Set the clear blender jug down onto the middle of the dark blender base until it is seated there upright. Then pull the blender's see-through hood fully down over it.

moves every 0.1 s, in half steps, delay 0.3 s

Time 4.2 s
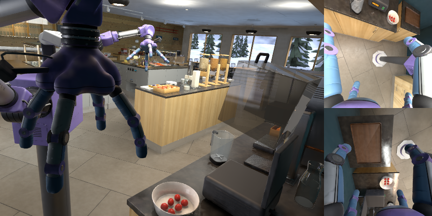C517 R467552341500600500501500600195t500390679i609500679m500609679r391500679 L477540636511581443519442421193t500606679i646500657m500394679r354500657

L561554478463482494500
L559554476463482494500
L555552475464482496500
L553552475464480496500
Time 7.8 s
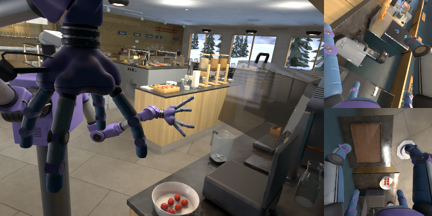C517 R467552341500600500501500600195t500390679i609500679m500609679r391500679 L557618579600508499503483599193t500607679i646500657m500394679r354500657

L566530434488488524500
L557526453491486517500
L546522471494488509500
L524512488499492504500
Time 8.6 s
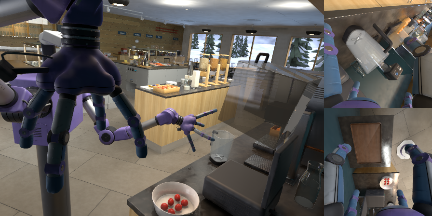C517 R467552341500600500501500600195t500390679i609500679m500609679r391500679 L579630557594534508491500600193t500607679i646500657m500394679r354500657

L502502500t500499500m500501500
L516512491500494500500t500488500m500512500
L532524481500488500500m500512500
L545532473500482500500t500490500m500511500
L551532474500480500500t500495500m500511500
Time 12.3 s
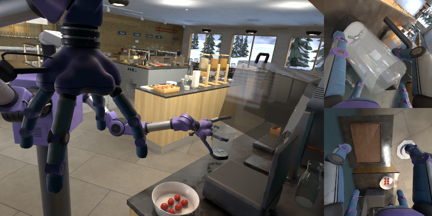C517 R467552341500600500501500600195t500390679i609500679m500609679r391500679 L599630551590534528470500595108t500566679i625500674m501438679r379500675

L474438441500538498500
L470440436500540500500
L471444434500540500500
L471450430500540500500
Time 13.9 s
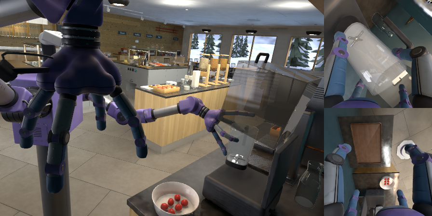C517 R467552341500600500501500600195t500390679i609500679m500609679r391500679 L599600482579534450554500584108t500566679i623500674m500438679r379500675

L497524447
L495530471
L498524489
L500512498
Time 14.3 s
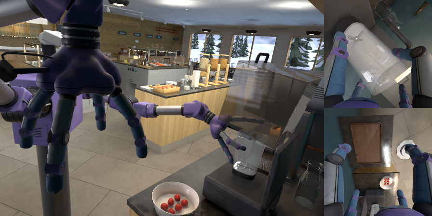C517 R467552341500600500501500600195t500390679i609500679m500609679r391500679 L602602466578534447557500582108t500566679i623500675m500438679r379500675

L500506500
L500504500
hold
hold
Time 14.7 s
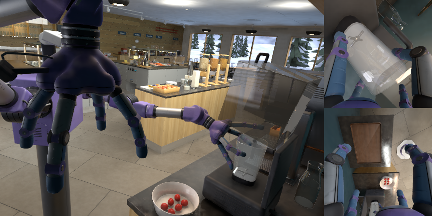C517 R467552341500600500501500600195t500390679i609500679m500609679r391500679 L601607464578534447557500583108t500566679i623500675m500438679r379500675

R518498501504494490500 L498502500t500485497i500500501m499523495
R538498501509488481500 L498502502t500497500i501500500m500504500
R553498501513486474500 L498502502t500502500m500498500
R559498502513484470500 L497502504t500504500m500497500
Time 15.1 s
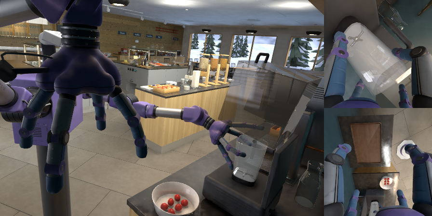C517 R467552341501600500501500600195t500390679i609500679m500609679r391500679 L601607464578534447556500583108t500566679i623500675m499438679r379500675

R562498503514484468500 L493496507497504504500t500508500i504500497m500491500r495500497
R564498503514484466500 L490490512497508506500t500513500i513500491m500484499r486500491
R562500503514486468500 L479484527497510508500t500507500m500488500r481500487
R557500502511488469500 L467482537499512508500i514500490r483500488
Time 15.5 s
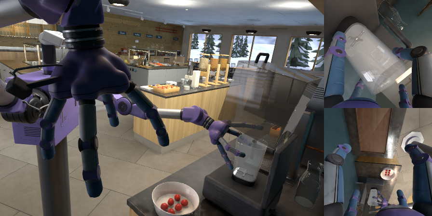C517 R479551342518598510489492599195t500390679i609500679m500609679r391500679 L601607464577534447557500582115t500569679i624500674m500435679r379500675

R554500505511488469500 L463480550497512508500i512500491m500499500r488500491
R556500506511488469500 L458482566497510506500r493500494
R558502506511488469500 L454488579497508504500i505500495
R561504509512488468500 L450494591498506500500i504500496
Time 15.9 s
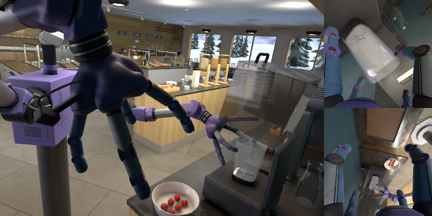C517 R492551343537590522476486596195t500390679i609500679m500609679r391500679 L595604470572537441562504578137t500578679i639500664m500422679r360500662

R565504511512488464500 L448500599i505500496r496500496
R567504512512490464500 L444502600498502498500
R565506511512490464500 L441502597498500498500i504500496
R565506513511492461500 L437504595498498498500i501500499
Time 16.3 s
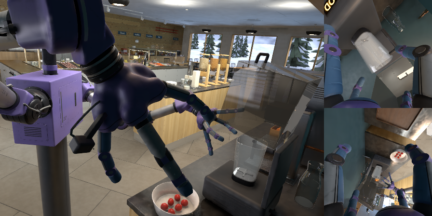C517 R505551345553578534464484592195t500390679i609500679m500609679r391500679 L585601487569536437565506575136t500578679i642500661m500422679r358500661

R562508515511492459500 L435506594498496498500
R558508516513494462500 L435506592500496498500
R556508518513496462500 L435504592500496498500
R552506519511498461500 L431504592503496496500
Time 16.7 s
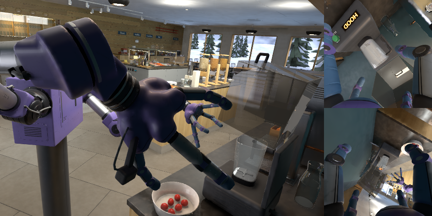C517 R519551349568559545453488587195t500390679i610500679m500609679r391500679 L571601507571534438564506577136t500578679i646500657m500422679r357500660

R545506522511500459500 L430504589503496496500
R538504525511502459500 L430502587502496498500
R533502530511504461500 L433502582502496500500
R526498535509506461500 L441502569502496500500
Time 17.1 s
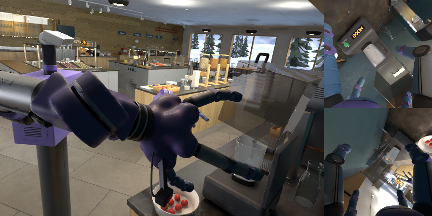C517 R531551353579535551447494585195t500390679i610500679m500609679r391500679 L557602527574533442561503579136t500578679i646500657m500422679r357500660

R520496540509508461500 L454502553504496501500
R513498543510512463500 L477502528
R506498546512518468500 L494502509
R502500547511524473500
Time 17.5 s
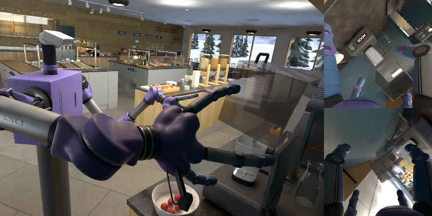C517 R537550360586508551449503586195t500390679i610500679m500609679r391500679 L543603543577533446557501582136t500578679i646500657m500422679r357500660

R497500550510526479500 L500498500
R497496550508526487500
R498490548509524493500
R500482545507522497500
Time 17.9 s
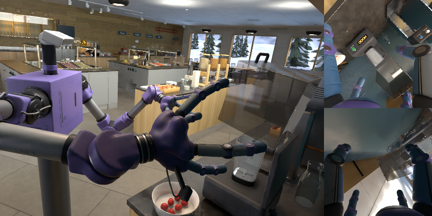C517 R539549369592485537463507593195t500390679i610500679m500609679r391500679 L541603545577534446557500582136t500578679i646500657m500422679r357500660

R503472543504520499500
R505462539504520501500
R506454536504520501500
R506452536502520502500
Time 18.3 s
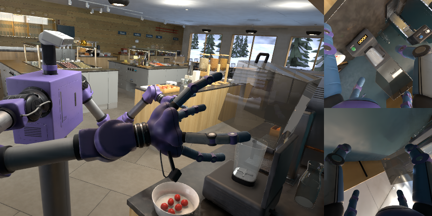C517 R539546377595480522478503598195t500390679i610500679m500610679r391500679 L541603545577534446557500582136t500578679i646500657m500422679r357500660

R508452536499518504500
R512452539497516508500
R515452541494512513500
R521454544491508517500
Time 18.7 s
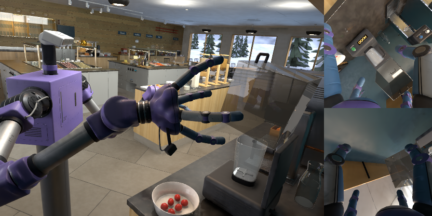C517 R540536386598482507494502600195t500390679i610500679m500610679r391500679 L541603545577534446557500582136t500578679i646500657m500422679r357500660

R524452547487504518500
R530450548484500522500
R536446549481498525500
R540444550481496529500
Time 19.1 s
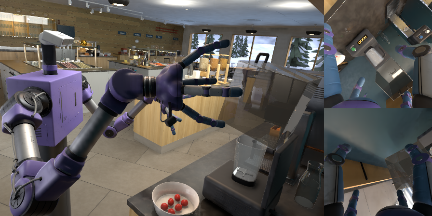C517 R543526395600492501500507600195t500390679i610500679m500610679r391500679 L541603545577534447557500582136t500578679i646500657m500422679r357500660

R542442548481494529500
R543440544483494529500
R541438544482494531500
R539438545482494533500
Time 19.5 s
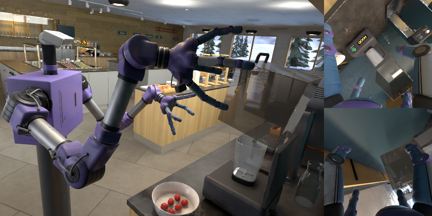C517 R550515406599510504494521598195t500390679i610500679m500610679r390500679 L541603545577534447557500582136t500578679i646500657m500422679r357500660

R535440547482496531500
R531448542483498528500
R531462530488498520500
R528478517492500513500
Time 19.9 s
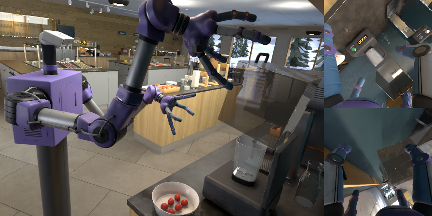C517 R559502416594533507482531593195t500390679i610500679m500610679r390500679 L541603545577534446557500582136t500578679i646500657m500422679r357500660

R518494503
R509502497500502500500
R503504492
hold
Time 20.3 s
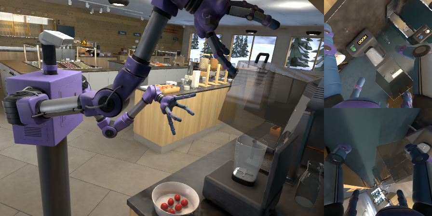C517 R564495423588546506475537590195t500390679i610500679m500610679r390500679 L541603545577534446557500582136t500578679i646500657m500422679r357500660

hold
hold
hold
R502502498
hold
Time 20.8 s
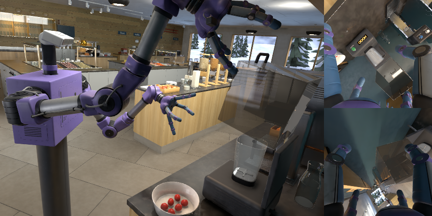C517 R564495422589546505476536590195t500390679i610500679m500610679r390500679 L541603545577534446557500582136t500578679i646500657m500422679r357500660

R500502498
hold
R500500500
R520502501
R548504504
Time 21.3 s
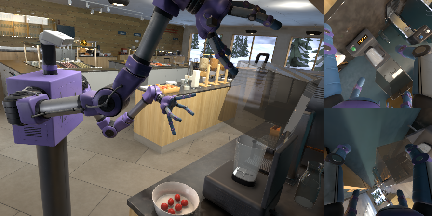C517 R565496422589546505476536590195t500390679i610500679m500610679r390500679 L541603545577534446557500582136t500578679i646500657m500422679r357500660

R568508508
R576506507
R568506506
R554508503
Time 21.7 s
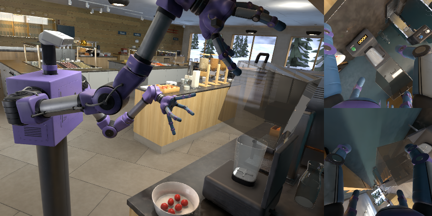C517 R569496422589546505476536590195t500390679i610500679m500610679r390500679 L541603545577534446557500582136t500578679i646500657m500422679r357500660

R534514504
R511518504
R494522509501500496500
R481522517501500492500
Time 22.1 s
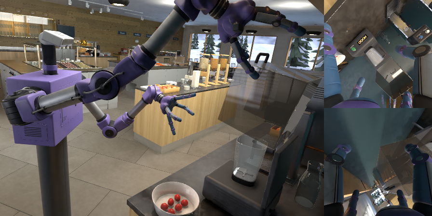C517 R583498423588547506475536590195t500390679i610500679m500610679r390500679 L541603545577534446557500582136t500578679i646500657m500422679r357500660

R473528526499500492500
R466534533500500490500m503503499
R461540536500498488500m504504499
R457548539498498487500
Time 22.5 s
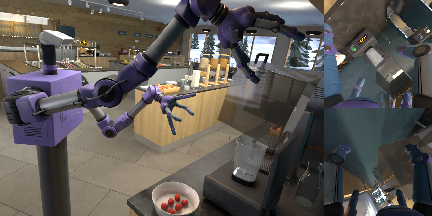C517 R583501425590544506477536590195t500390679i610500679m498607680r390500679 L541603545577534446557500582136t500578679i646500657m500422679r357500660

R454554543498498486500m504504498
R449566548499498484500
R447576548501498482500m504503499
R447586546501498482500m504503499
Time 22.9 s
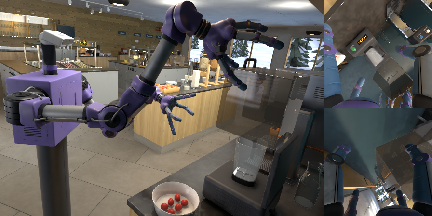C517 R575507431593536506480537591195t500390679i610500679m498609679r390500679 L541603545577534446557500582136t500578679i646500657m500422679r357500660

R452592544499498482500
R454596541499498480500
R459598536499498480500
R464602530499498480500m501500500
